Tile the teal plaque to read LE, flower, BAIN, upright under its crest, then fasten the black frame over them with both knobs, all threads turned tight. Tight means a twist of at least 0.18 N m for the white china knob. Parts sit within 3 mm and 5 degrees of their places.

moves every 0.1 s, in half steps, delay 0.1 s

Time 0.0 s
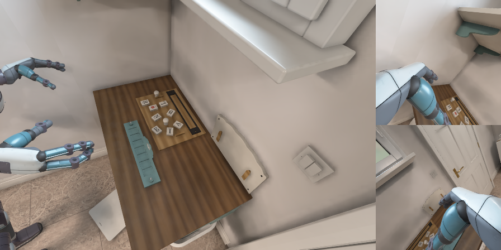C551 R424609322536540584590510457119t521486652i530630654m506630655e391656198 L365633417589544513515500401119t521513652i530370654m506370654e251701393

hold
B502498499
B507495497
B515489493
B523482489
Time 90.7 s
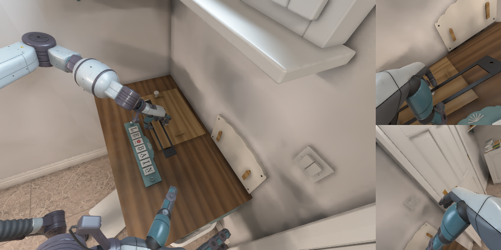C551 R513609273553540575578510439119t521486652i530630654m506630655e453656160 L474691395500600500410500457032t524477637i525407637m508444580e348617438

L433502408
L444508422499500503500
L458520441
L472534461
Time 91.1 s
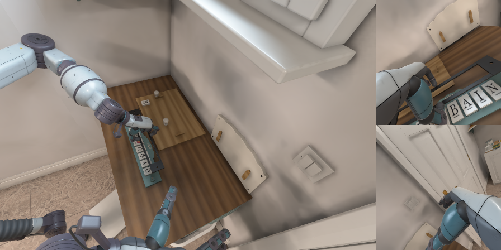C551 R513609273553540575578510439119t521486652i530630654m506630655e454656160 L461692377501600501410501456032t524477637i525407637m508444580e347619438

L483542475
L489536486e507512496
L496520493
hold
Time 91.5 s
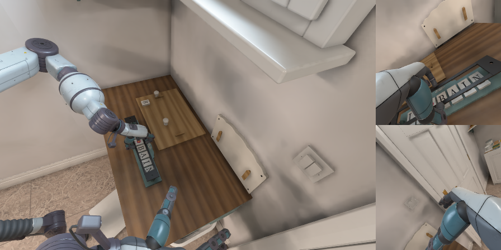C551 R513610273553540575578510439119t521486652i530630654m506630655e454656160 L457699371500600501410500456032t524477637i525407637m508444580e348623437

hold
hold
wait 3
L499502503
L499508503498500501500
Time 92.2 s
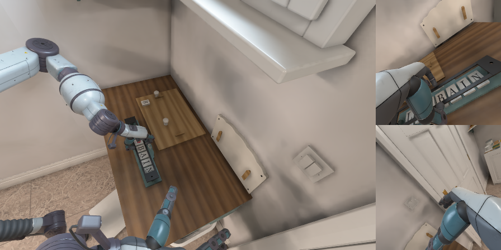C551 R513610273553540575578510439119t521486652i530630654m506630655e454656160 L457700371500600500410500456032t524477637i525407637m508444580e348623437

L499510503
L500508500
L500506500
L500506500
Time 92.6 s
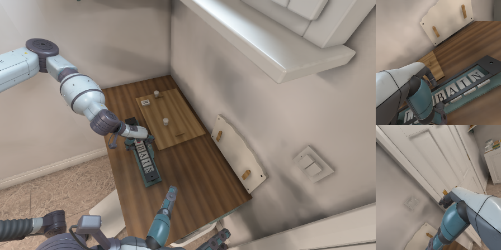C551 R513609273553540575578510439119t521486652i530630654m506630655e454656160 L457702371499600500410499456032t524477637i525407637m508444580e348623437

L500508500
L500508500
hold
hold
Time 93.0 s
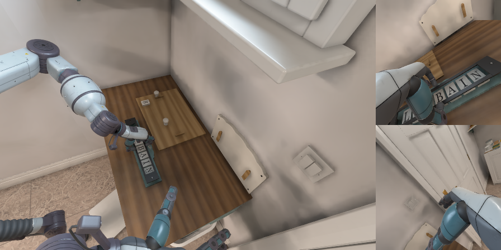C551 R513609273553540575578510439119t521486652i530630654m506630655e454656160 L457704371499600500410499457032t524477637i525407637m508444580e348624437

hold
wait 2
L500490500
L500482500
L500484500497500499500
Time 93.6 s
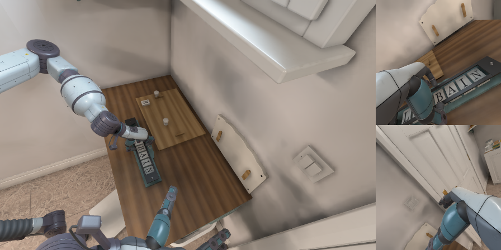C551 R513610273553540575578510439119t521486652i530630654m506630655e454656160 L457703371499600500410499456032t524477637i525407637m508444580e348624437

L500492500495500499500
hold
L498500501496502498500
L500502500
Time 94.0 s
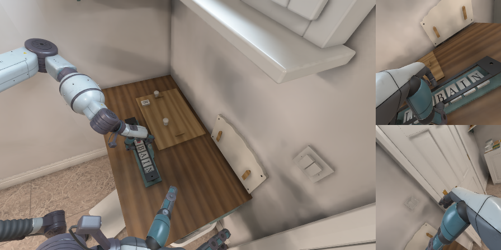C551 R513609273553540575578510439119t521486652i530630654m506630655e453656160 L457701371500600497410499456032t524477637i525407637m508444580e346623437

L500504500
L500506500
L500508500
L500508500
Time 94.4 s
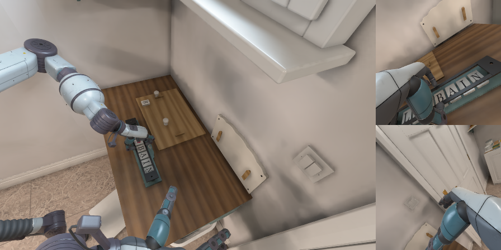C551 R513609273553540575578510439119t521486652i530630654m506630655e453656160 L457702371501600496410499457032t524477637i525407637m508444580e345624437

L500508500
hold
hold
hold
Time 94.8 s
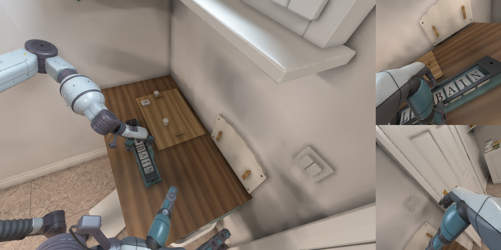C551 R513609273553540575578510439119t521486652i530630654m506630655e454656160 L457704371501600496410499457032t524477637i525407637m508444580e345625437

hold
hold
L500490500
L500482500
L500482500501500502500
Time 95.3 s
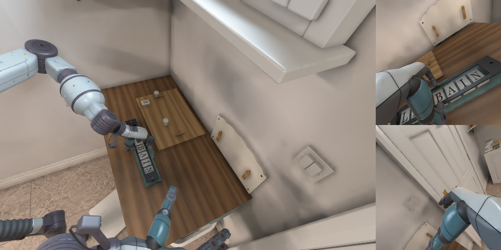C551 R513610273553540575578510439119t521486652i530630654m506630655e454656160 L457703371501600496410499457032t524477637i525407637m508444580e345625437

hold
L500498500504498502500
hold
Le507492500
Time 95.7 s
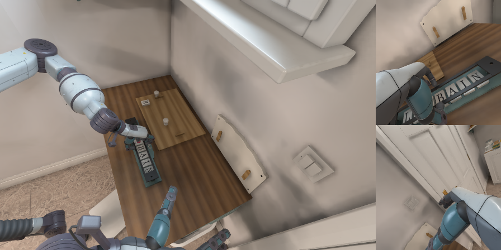C551 R513609273553540575578510439119t521486652i530630654m506630655e454656160 L457701372500600497410499457032t524477637i525407637m508444580e346624437

L500502500
L500506500
L499510498
L500508500
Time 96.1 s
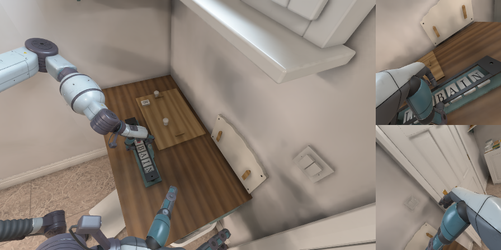C551 R513609273553540575578510439119t521486652i530630654m506630655e454656160 L457702372499600498410499456032t524477637i525407637m508444580e347623437

L500508500
hold
hold
hold
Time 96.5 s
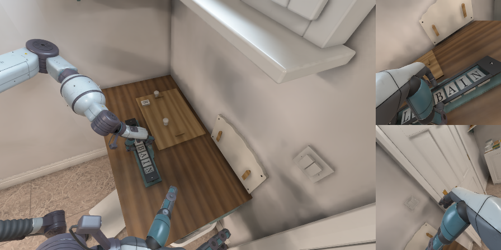C551 R513610273553540575578510439119t521486652i530630654m506630655e454656160 L457704372499600498410499456032t524477637i525407637m508444580e347624437

Lt502482495i501516495m500500499
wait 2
L500504500
L500510500
L500512500
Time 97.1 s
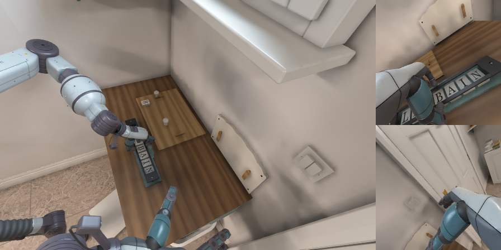C551 R513609273553540575578510439119t521486652i530630654m506630655e454656160 L457704371499600498410499457032t524477637i524407637m508444579e347624437

L500512500
L500510500
L500508500
hold
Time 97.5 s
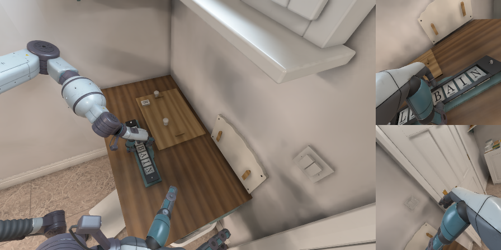C551 R513609273553540575578510439119t521486652i530630654m506630655e454656160 L457707371499600498410499457032t524477637i524407637m508444579e347626437

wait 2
Lt501491498i501508498
Lt501500500i500501500
Lt500501501i500499501
Lt498501501i499499502
Lt497501503i499498503
L500500500t499502504i499498504
Lt499501504i499498505
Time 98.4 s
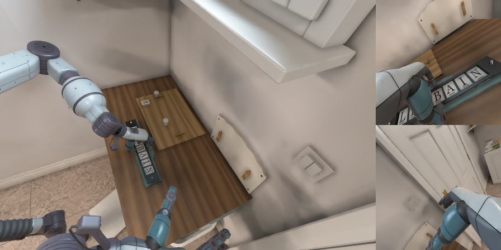C551 R513609273553540575578510439119t521486652i530630654m506630655e454656160 L457707371500600498410499457034t522479639i523405640m508444579e347626437

Lt499500503
Lt498500502
Lt499500501i500500499
L500498500t501501501
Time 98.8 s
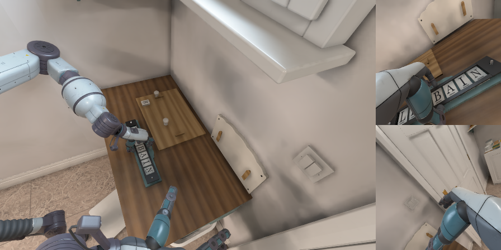C551 R513609273553540575578510439119t521486652i530630654m506630655e454656160 L457707371499600498410499456037t520481643i522403644m508444579e347626437

L500494500i500501499
L500488500t502501500
L500482500t501500499i500500501m500501502
L500476500m500501507
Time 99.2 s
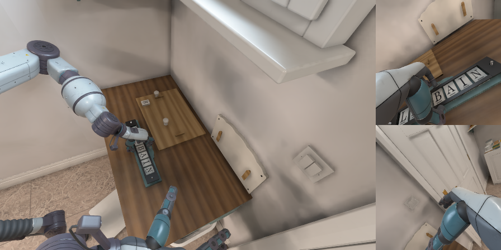C551 R513609273553540575578510439119t521486652i530630654m506630655e454656160 L457706371499600498410499456038t522482644i523403643m508444579e347625437

L500470500i500499500m500500507
L500474500t500500499m500500508
Lm500500507
Lm500501506
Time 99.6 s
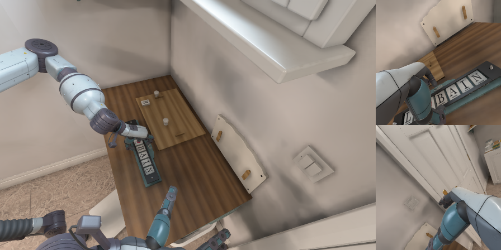C551 R513609273553540575578510439119t521486652i530630654m506630655e454656160 L457700371500600498410499456037t522481643i523403644m508445587e347623437

hold
hold
Lt500501501i500499502m500500502
Lt501507505i501491507m499499514
Lt502517510i504480511m498482542
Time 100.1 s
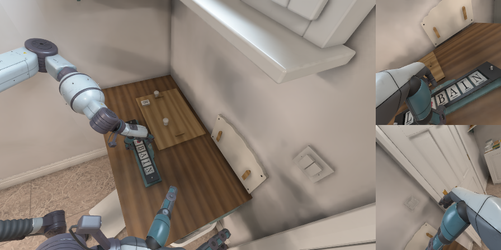C551 R513609273553540575578510439119t521486652i530630654m506630655e454656160 L457700371499600498410499456038t522482643i523402644m508446593e347623437

Lt499525509i506474507m499455555
Lt494523503i508484503m501430542
Lt501513500i507494501m502451519
Lt500506498i505496499m502472501
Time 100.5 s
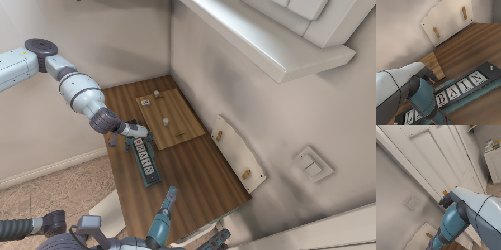C551 R513609273553540575578510439119t521486652i530630654m506630655e454656160 L457700371499600498410499456099t521508653i529374654m507402652e347623437

Lm501487499
Lt499502500
Lm500496500
hold
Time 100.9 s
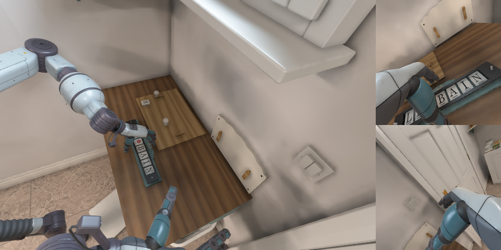C551 R513609273553540575578510439119t521486652i530630654m506630655e454656160 L457700371499600498410499456119t521513651i533375655m509370655e347623437

hold
L509474515500502500500t500492502i500499500m500502500e498478504
L521448532499504503500t500488502i500503500m500505500e495462508
L539442561499506505500t500487501i500506499m500508500e494454509
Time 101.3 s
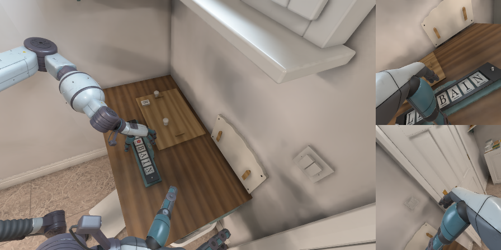C551 R513610273553540575578510439119t521486652i530630654m506630655e453656160 L458697373499600498410499457117t521510653i533375655m509371654e346622437

L552458583496510509500t500488500i500509499m500510500
L563476600496514512500t500490500i500509499m500511500
L567488604494518513500t500490500i500509500m500511500
L567498604495518515500t500489500i500510500m500511500
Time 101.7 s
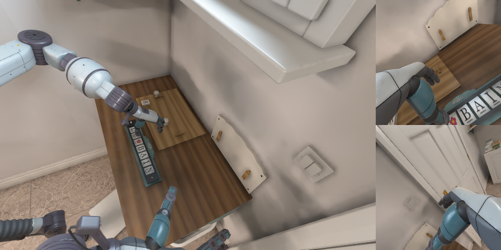C551 R513609273553540575578510439119t521486652i530630654m506630655e454656160 L468689390492600496407491465089t521494653i533387654m509384654e346615439

L566498602497518514500t500489500i500510500m500510500e540486492
L563504597497516511500t500490500i500511500m500510500e543490490
L558512589498514508500t500491500i500511500m500511500e547496488
L545530571500510507500t500492500i500511500m500511500
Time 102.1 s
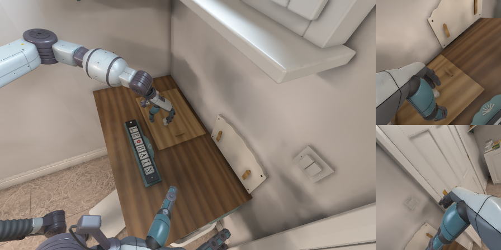C551 R513609273553540575578510439119t521486652i530630654m506630655e454656160 L481689410482598495405481477062t521481653i533400655m509397654e354612437

L530536550502506503500t500494500i500505500m500511500
L515528526t500499500i500505500m500505500
Lt500498500m500504500
Lt500495499i500504499m500502499
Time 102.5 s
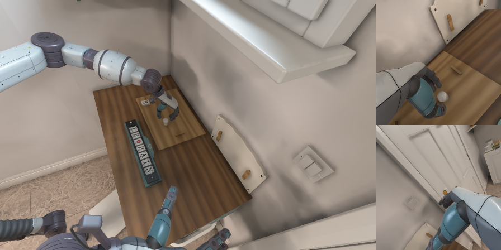C551 R513610273553540575578510439119t521486652i530630654m506630655e454656160 L486695419479598495404478481046t521475653i533409655m509409654e360614435

Lt500500499i501501500m500501500
Lt500498500i500501500m500501500
Lt500501501i500499501m500500501
hold
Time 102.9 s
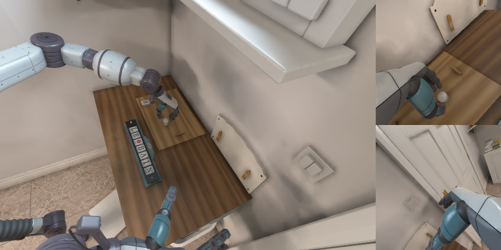C551 R513609273553540575578510439119t521486652i530630654m506630655e454656160 L486695419479598496404479480042t521473653i533411654m509410654e360615435

Lt500501500
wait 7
L502512499
L502526499t500498500i500503500m500503500
L502534499t500495500i500507500m500506500
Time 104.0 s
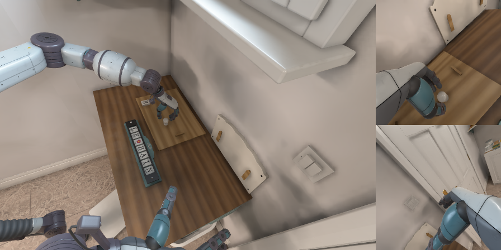C551 R513609273553540575578510439119t521486652i530630654m506630655e454656160 L486696418479598496404479480043t521474653i533410655m509410655e360615435

L500530500t500491500i500509500m500509500
L500518500t500490500m500510499
Lt500490500i500507499m500506499
L500502500t500498499i500503499m500502499
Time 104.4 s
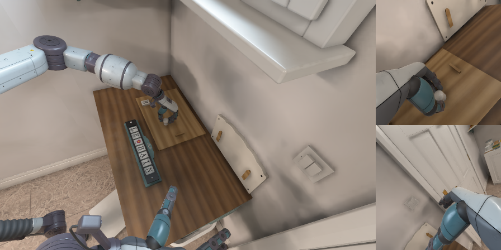C551 R513609273553540575578510439119t521486652i530630654m506630655e454656160 L487701418479598496404479480027t521466654i534419655m509419655e361617434

Lt501488496i499507498m500506497
Lt502478493i498511497m500510496
Lt503475492i498513496m500511495
Lt503475492i498514496m499512495
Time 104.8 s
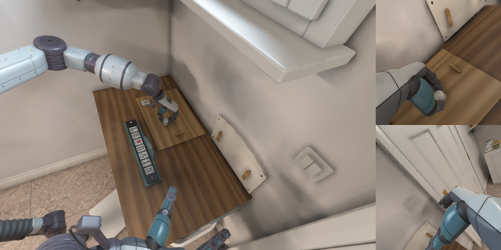C551 R513609273553540575578510439119t521486652i530630654m506630655e454656160 L487701418479598496404479480024t521465653i534420655m509420654e361618434

Lm499512496
hold
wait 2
L499474487
L496450470500494500500e496474505
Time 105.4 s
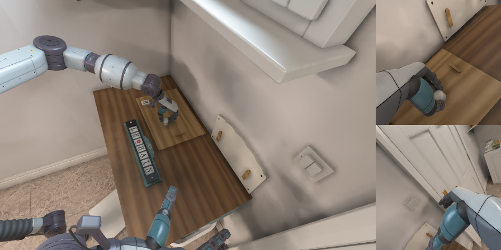C551 R513609273553540575578510439119t521486652i530630654m506630655e454656160 L487701418479598496404479480024t521465653i534420655m508421654e361618434

L494434440499480498500e498470504
L491444415500462500500e509476499
L490464394500448500500e524490493
L487484386501440502500e543496486
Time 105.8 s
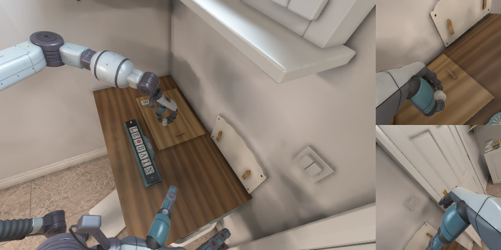C551 R513609273553540575578510439119t521486652i530630654m506630655e453656160 L485691408481598493408480468024t521465653i534420655m508421654e361613435

L486494384501436502500e553506480
L486494384501434502500e568506473
L486494384501432502500e577510465
L485496383501434502500e586514457
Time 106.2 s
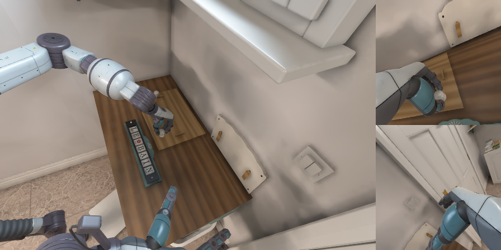C551 R513609273553540575578510439119t521486652i530630654m506630655e454656160 L483688385486598485430479432024t521465653i534420655m508421654e370613432

L487494382501434502500e591518450
L484496381502434503500e592524444
L484494381502434503500e596520435
L485496383501436502500e597492432
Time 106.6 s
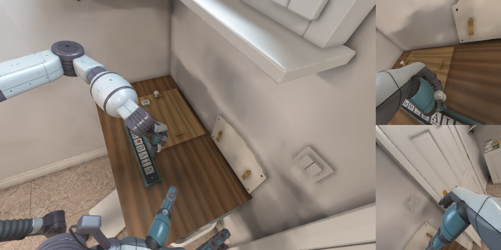C551 R513609273553540575578510439119t521486652i530630654m506630655e454656160 L480687361494598480468479408024t521465653i534420655m508421654e387617423

L486502387501442502500e598460429
L487510398501450502500e590446429
L491524419499466503500e567472441
L494534443499482503500e541504459
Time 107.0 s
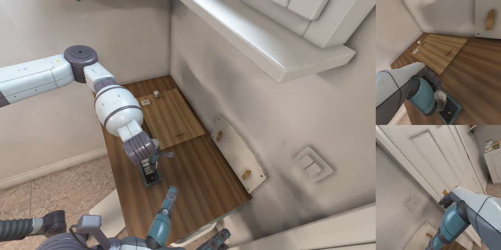C551 R513610273553540575578510439119t521486652i530630654m506630655e454656160 L477687339503598480507480402024t521465653i534420655m508421654e405612410

L494528471
L498510489
hold
hold
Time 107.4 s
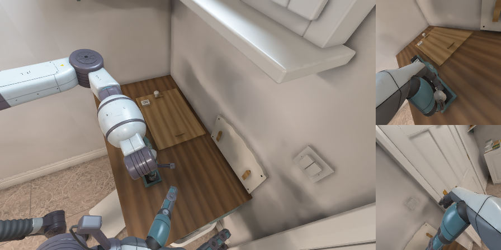C551 R513610273553540575578510439119t521486652i530630654m506630655e453656160 L476692332503598480515480403024t521465653i534420655m508421654e411613404

hold
hold
hold
hold
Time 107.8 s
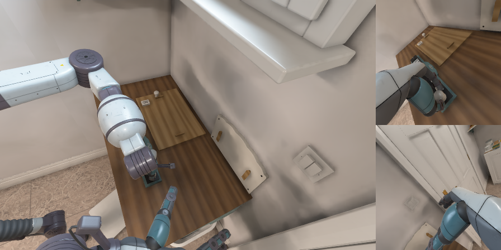C551 R513610273553540575578510439119t521486652i530630654m506630655e453656160 L476692331503598480515479403024t521465653i534420655m508421654e411613404

L496508498
L495516496
L495516496
L499510498
L500508500
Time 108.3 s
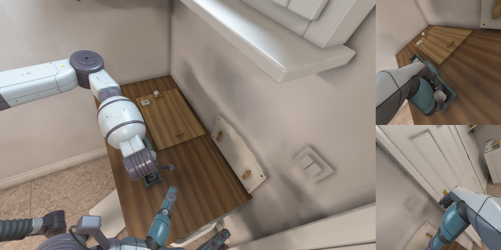C551 R513609273553540575578510439119t521486652i530630654m506630655e453656160 L476694331503598480515479403024t521465653i534420655m508421654e411614404

L500508500
L500508500
L500508500
L500510500
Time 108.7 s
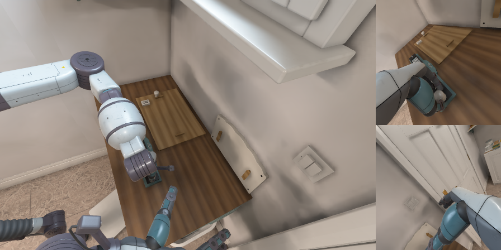C551 R513609273553540575578510439119t521486652i530630654m506630655e453656160 L476696331503598480515479403024t521465653i534420655m508421654e411615404

L500512500
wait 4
L500512500
hold
hold
L501506502499524503500e495488508
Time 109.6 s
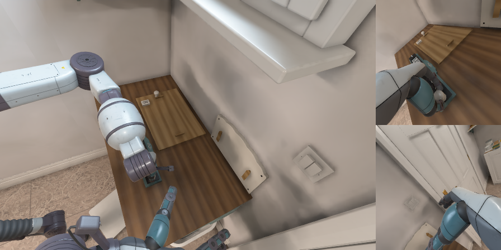C551 R513609273553540575578510439119t521486652i530630654m506630655e453656160 L476696331504598480515479403024t521465653i534421655m508421654e411616404

L503502501499552503500
L504502500500584500500e479464527
L504502500499604498500
L504502500497616499500e458460542
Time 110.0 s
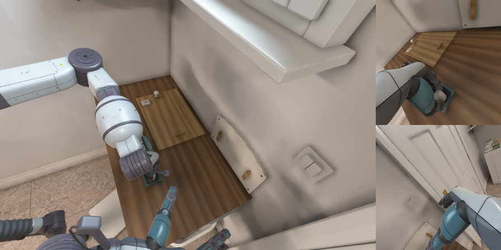C551 R513610273553540575578510439119t521486652i530630654m506630655e454656160 L476696331496598480484479403024t521465653i534421655m508421654e409612406

L503502498498618501500
L502502496498620501500e450468544
L502502496497618499500
L501502497497614499500e455478534
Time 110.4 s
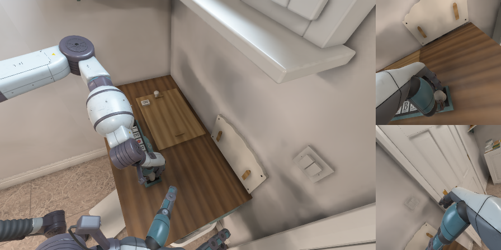C551 R513609273553540575578510439119t521486652i530630654m506630655e453656160 L476696331482598489419479445024t521465653i534421655m508421654e400604414

L501502497497608499500e466468525
L499502498496598500500e481458511
L499502498496588500500
L499502498496582500500
